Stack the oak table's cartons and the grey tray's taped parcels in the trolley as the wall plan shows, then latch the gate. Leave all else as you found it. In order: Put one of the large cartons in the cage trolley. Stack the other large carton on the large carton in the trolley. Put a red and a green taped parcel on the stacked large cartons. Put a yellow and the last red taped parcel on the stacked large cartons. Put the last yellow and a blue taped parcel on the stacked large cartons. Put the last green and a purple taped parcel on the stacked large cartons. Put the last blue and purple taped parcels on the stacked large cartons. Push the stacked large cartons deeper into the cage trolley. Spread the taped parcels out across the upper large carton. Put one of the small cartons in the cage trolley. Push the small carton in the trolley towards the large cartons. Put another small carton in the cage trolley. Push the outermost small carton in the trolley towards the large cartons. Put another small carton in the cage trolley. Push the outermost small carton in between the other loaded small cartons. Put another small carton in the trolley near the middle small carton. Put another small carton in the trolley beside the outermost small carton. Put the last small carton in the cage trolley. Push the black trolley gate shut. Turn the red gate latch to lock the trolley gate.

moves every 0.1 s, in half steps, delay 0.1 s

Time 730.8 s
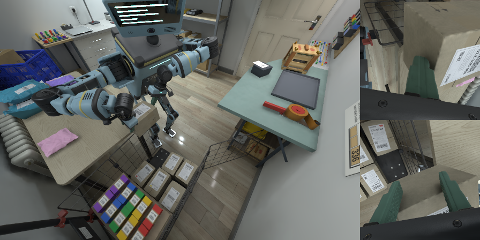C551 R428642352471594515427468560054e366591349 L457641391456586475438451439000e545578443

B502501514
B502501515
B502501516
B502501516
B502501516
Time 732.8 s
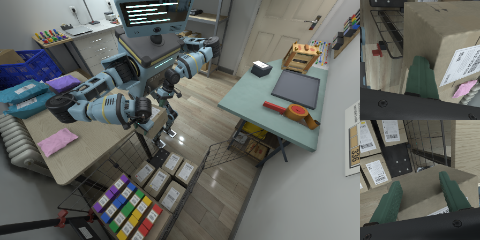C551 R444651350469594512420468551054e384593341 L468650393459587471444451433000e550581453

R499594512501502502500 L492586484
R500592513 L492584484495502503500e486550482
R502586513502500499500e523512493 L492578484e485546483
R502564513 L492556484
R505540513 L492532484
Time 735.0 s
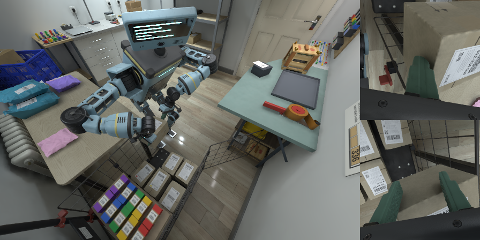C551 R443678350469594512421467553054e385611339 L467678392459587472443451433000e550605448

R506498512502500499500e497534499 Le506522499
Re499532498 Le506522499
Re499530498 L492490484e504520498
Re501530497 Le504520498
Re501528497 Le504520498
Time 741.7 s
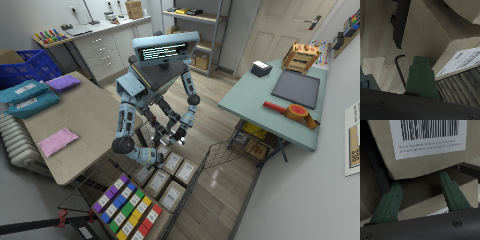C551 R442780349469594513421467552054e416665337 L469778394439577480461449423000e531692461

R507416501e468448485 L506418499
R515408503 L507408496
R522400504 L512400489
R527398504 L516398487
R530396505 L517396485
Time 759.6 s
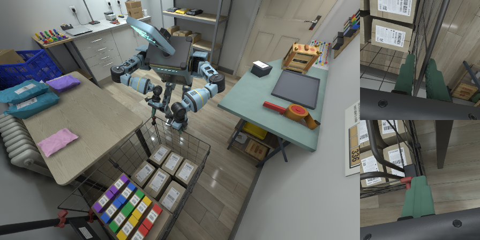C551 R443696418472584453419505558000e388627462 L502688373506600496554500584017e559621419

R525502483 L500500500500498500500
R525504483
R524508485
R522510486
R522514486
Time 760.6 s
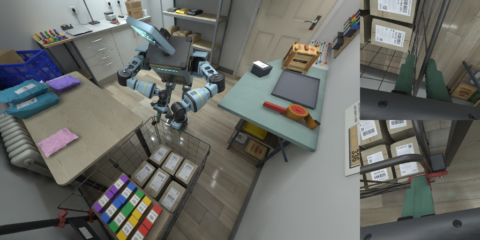C551 R453702411472584453419505558000e399632458 L501688373506600496553500585017e559621419

R507522496
R505518497
R505514497
hold
hold
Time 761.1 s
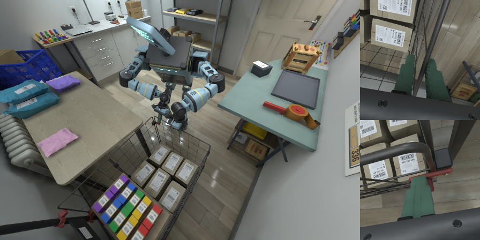C551 R454706411472584453419505558000e401634457 L501688373506600496553500585017e559621419

R505500504 L499492498500500500503
R509490509499498498510 L500478500500500500513
R511472517499500498507 L501460502
R514458522500500500515 L505446504500500500512
R518450527e504468500 L506440508
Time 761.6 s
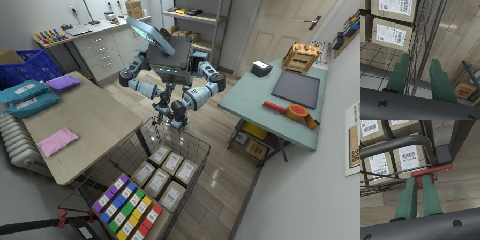C551 R456703412473584453419506558010e401632457 L502683373506600496553500585030e560619420

R519444528500500500529e509462500 L510442515500500500512
R519440528 L514440520
R519440528500500500529 L516442523500500500511
R519442528 L516446523
R517448525500500500514 L514452520502500499505
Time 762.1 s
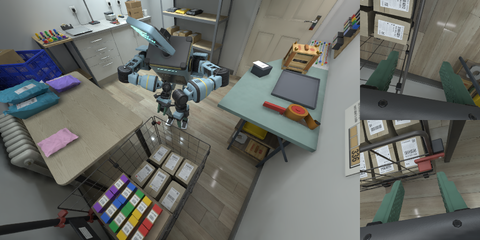C551 R461688420473584452418506557056e402623457 L505667378506600496553501585065e565612423

R514460518 L510462515
R508474512e510480502 L505476511
R504488507 L503490505
hold
hold
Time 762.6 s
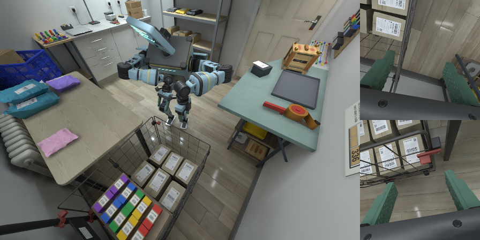C551 R464678425473583452418506557070e404618458 L507658382506600496553500585070e568608425

L499500498
hold
L500500500
hold
R502500499
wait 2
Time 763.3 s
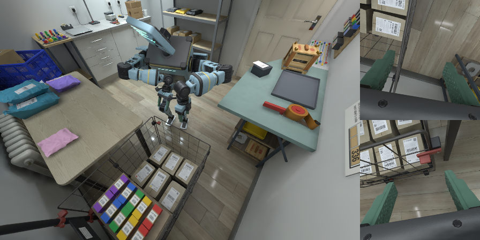C551 R464678425473584452418506557070e404618458 L507658381506600497553500585070e568608425

hold
hold
hold
hold
hold
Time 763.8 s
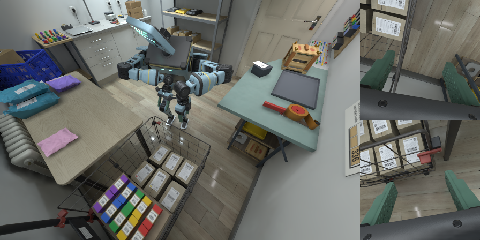C551 R465678425473584452418506557070e404618458 L507658381506600497553500585070e568608425

hold
hold
hold
hold
hold
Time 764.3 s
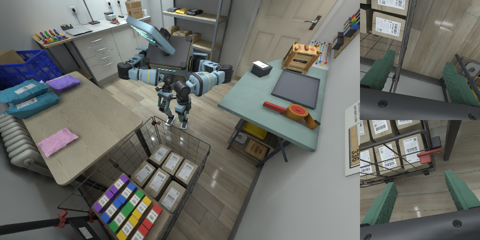C551 R465678425473584452418506557070e404618458 L507658381506600497553500585070e568608425

done
